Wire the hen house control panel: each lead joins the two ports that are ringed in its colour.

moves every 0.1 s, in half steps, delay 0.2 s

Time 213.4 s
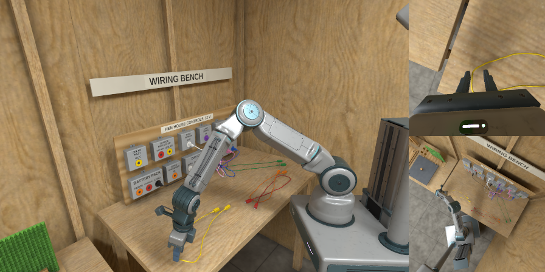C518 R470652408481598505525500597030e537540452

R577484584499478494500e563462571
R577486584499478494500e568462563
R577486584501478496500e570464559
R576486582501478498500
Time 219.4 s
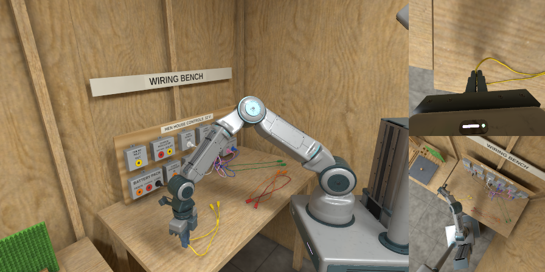C518 R473654412501600500546499589002e533545451

hold
hold
hold
hold
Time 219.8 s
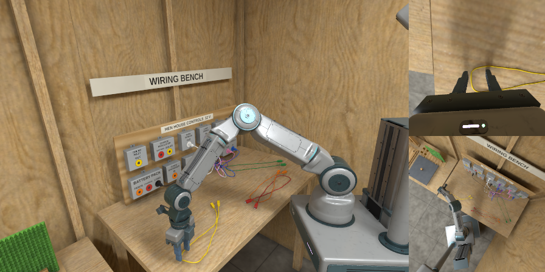C518 R472659410500600500547500588040e531547450

R500498500
R500486500
R500470500
R500450500
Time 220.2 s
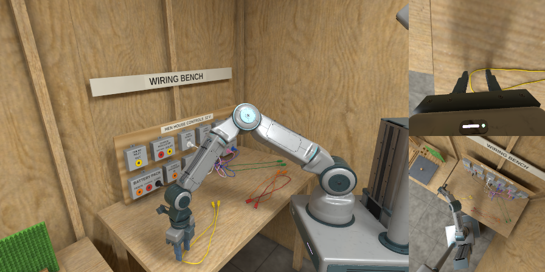C518 R472658411500600500547500588040e532547450

R500434500
R500422500
R502420500
R500444500
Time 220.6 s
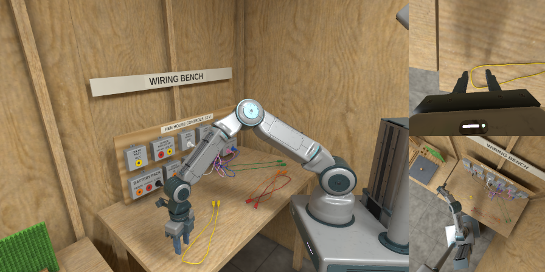C518 R472650411500600500547500588040e535543450

R500476500
Re498504507
hold
hold
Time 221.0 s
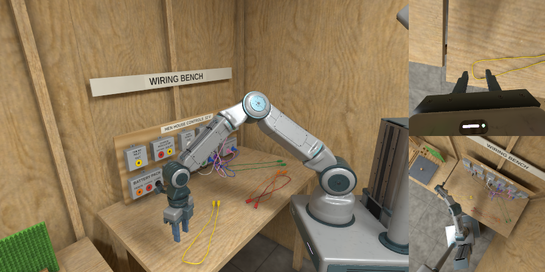C518 R472639411500600500546500589040e539537451

hold
R513498511503490503490
R529498526503480505500
R551496545504470509500
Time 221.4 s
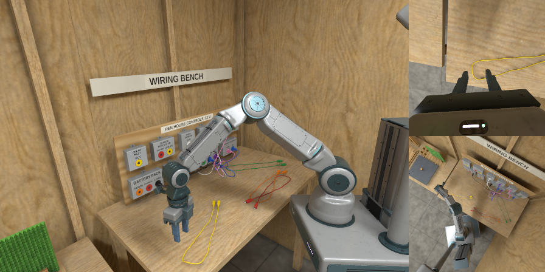C518 R472639411500600500546500589040e539537452

R564496556505464513500
R576494565504456516500
R581492568504452517500
R582494572502450518500e593448540
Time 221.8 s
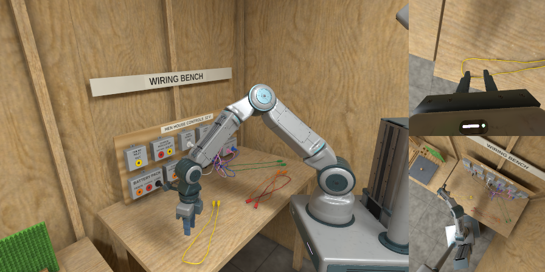C518 R483638420492600502526500597030e551527457

R582494570502452516500e595456542
R582494572500452516500
R582494570498452517500
R579496567496452516500e599476541
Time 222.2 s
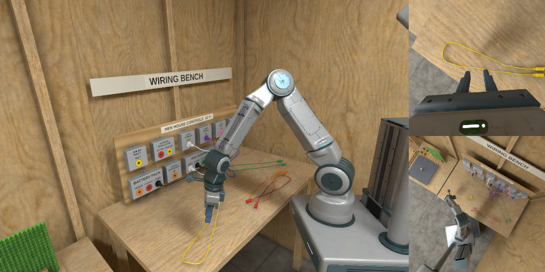C518 R499637434479598499492500600030e571517465

R576496565495454514500e595488548
R572496566495456514500e597502564
R572496564493458514500e604518585
R575498568491456513500e618538598
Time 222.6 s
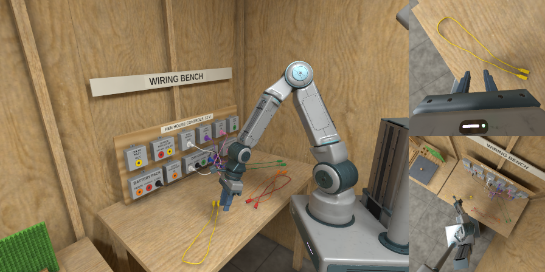C518 R515635447471595487460500592030e590514475

R577496569489454513500e638564612
R582494572489450513500
R583494574487450514500
R582506572486450512500
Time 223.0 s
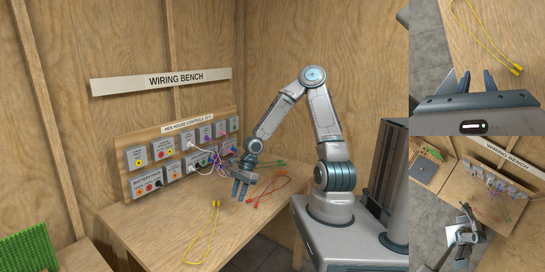C518 R529634460468590471434500575030e617526497

R580522571486452510500
R569544559489460507500
R548564542493472504500
R526568522496482501500
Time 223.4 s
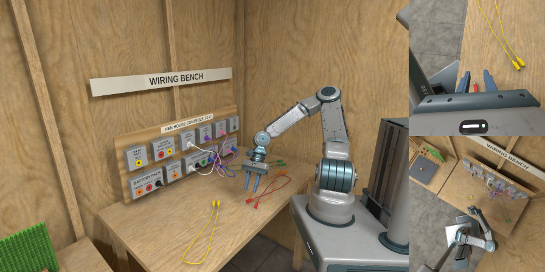C518 R545636475473584453413499549030e642552512

R511556512498492499500
R505536505
hold
hold
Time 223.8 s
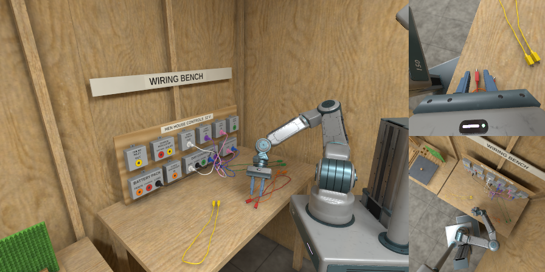C518 R550647479477582447408499539030e643561516

R500500500
hold
hold
R500504502
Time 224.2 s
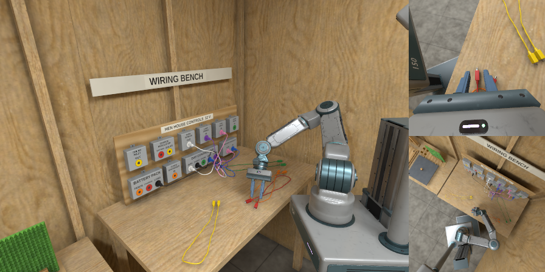C518 R551649479477582448408500540030e642561517

R500508502
R500512500500502500500
R500512500
R500512500500502500500
R500510502500502500500
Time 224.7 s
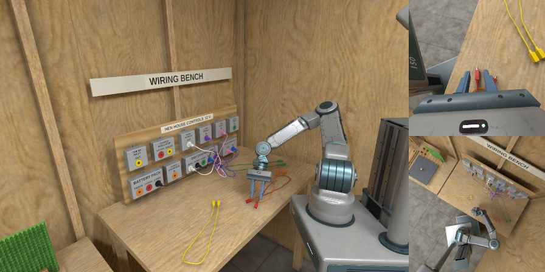C518 R551651479477582448408500540030e642562517

R500510502
R500510500500502500500
R500512500
R500512500500502500500
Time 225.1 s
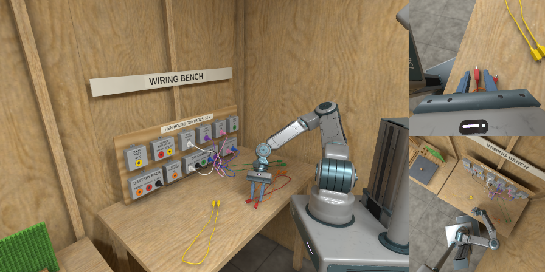C518 R551653479476582448409500541030e642563518

R500512502500502500500
R500510502500502500500
R500510500
R500510500
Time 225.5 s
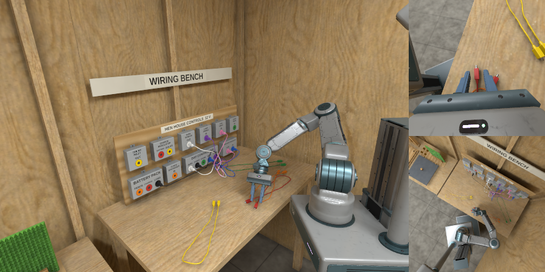C518 R551655480476582448410500543030e641564518

R500510500
R500510500
R500510500
R500510500
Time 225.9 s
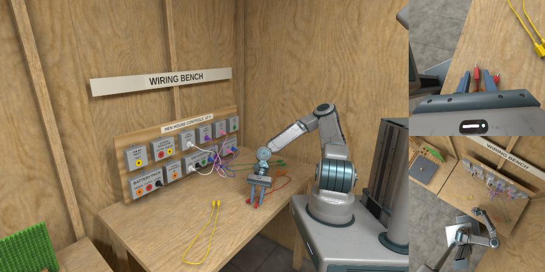C518 R551657480475582448410500543030e641565519

R500508500
R500508498
R499506496
R497506495
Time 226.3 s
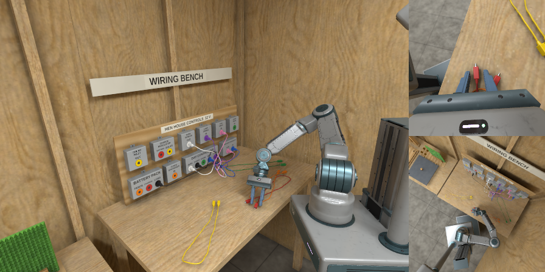C518 R551659480475582448410500543030e640566519

R497506497
R500500500
hold
hold
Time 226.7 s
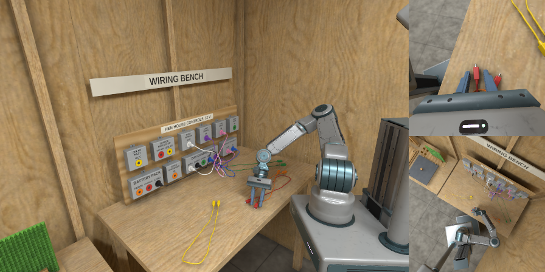C518 R551660479475582448410500543030e640566520

hold
hold
hold
R500500498500500500470
hold
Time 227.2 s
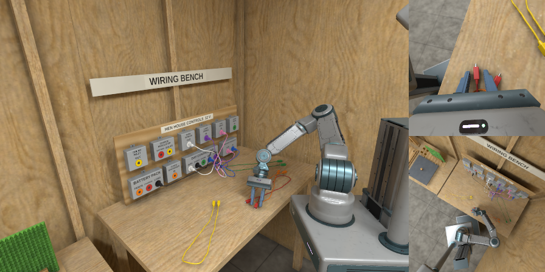C518 R551660479475582448410500543030e640566520

hold
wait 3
R488486511500504500500
R477470524500508500500
R463450540500512500500
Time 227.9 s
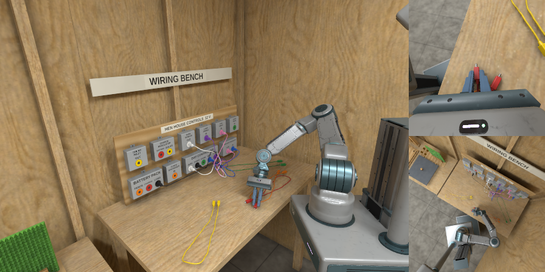C518 R551660479475582448410500543011e640565519

R453436549500514500500
R444424557500516500500
R441420560500518500500
R440418563500518500500
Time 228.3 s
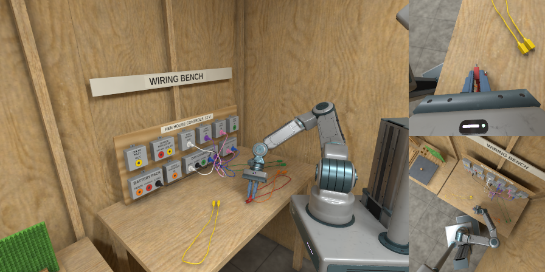C518 R543649487471582451414500551011e638561518

R438418563500518502500
R435418562500520502500e472478497
R432420558500524500500
R425424554500532500500
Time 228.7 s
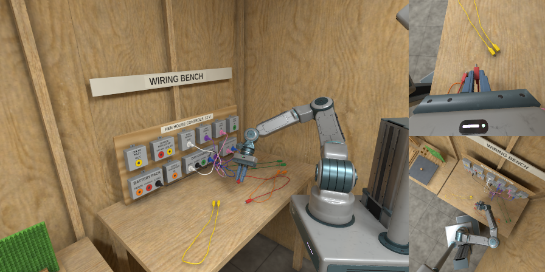C518 R530633500465582455421500561011e633555517

R415430546500540500500
R406442530500550502500
R401456517500556502500
R403472500500560502500
